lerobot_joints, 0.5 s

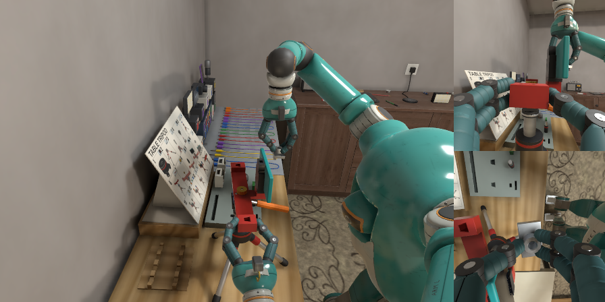R joints 140 67 -81 115 -52 95 74, 363 -116 356, -6 -1 -100, -100 -7 6, 10, tips 0 -13 144, 12 14 146, -12 14 146. L joints 96 84 -110 114 53 65 110, 442 127 277, 17 -93 34, -98 -18 -1, 35, tips 0 27 145, 12 -26 146, -12 -25 146. Torso joints 418. Base. Camera 453 655 747, 6 -88 -47, -100 -8 1
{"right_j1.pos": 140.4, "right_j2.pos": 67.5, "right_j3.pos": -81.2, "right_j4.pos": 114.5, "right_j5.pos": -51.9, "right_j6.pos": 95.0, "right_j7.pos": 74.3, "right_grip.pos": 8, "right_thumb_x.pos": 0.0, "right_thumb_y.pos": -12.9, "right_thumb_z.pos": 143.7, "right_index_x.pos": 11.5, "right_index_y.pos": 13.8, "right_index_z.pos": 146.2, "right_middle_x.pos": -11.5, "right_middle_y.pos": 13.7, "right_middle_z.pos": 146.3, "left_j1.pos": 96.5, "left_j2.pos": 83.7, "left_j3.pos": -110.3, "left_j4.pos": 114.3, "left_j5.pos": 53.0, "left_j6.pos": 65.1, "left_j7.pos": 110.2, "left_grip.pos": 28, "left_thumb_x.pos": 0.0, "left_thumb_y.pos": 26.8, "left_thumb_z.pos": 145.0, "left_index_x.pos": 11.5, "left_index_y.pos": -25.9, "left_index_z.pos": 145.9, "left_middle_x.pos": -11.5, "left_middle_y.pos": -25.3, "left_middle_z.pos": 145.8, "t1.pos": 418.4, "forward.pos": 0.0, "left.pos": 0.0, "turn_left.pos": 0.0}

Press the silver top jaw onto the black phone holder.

{"right_j1.pos": 148.0, "right_j2.pos": 50.7, "right_j3.pos": -78.6, "right_j4.pos": 90.7, "right_j5.pos": -47.7, "right_j6.pos": 104.3, "right_j7.pos": 72.2, "right_grip.pos": 0, "right_thumb_x.pos": 0.0, "right_thumb_y.pos": 17.1, "right_thumb_z.pos": 125.7, "right_index_x.pos": 11.5, "right_index_y.pos": -14.1, "right_index_z.pos": 131.3, "right_middle_x.pos": -11.5, "right_middle_y.pos": -14.3, "right_middle_z.pos": 131.3, "left_j1.pos": 96.5, "left_j2.pos": 83.7, "left_j3.pos": -110.2, "left_j4.pos": 114.5, "left_j5.pos": 53.3, "left_j6.pos": 64.9, "left_j7.pos": 110.2, "left_grip.pos": 16, "left_thumb_x.pos": 0.0, "left_thumb_y.pos": -8.1, "left_thumb_z.pos": 130.0, "left_index_x.pos": 11.5, "left_index_y.pos": 2.0, "left_index_z.pos": 134.9, "left_middle_x.pos": -11.5, "left_middle_y.pos": 2.9, "left_middle_z.pos": 134.7, "t1.pos": 418.0, "forward.pos": 0.0, "left.pos": -0.1, "turn_left.pos": 0.0}
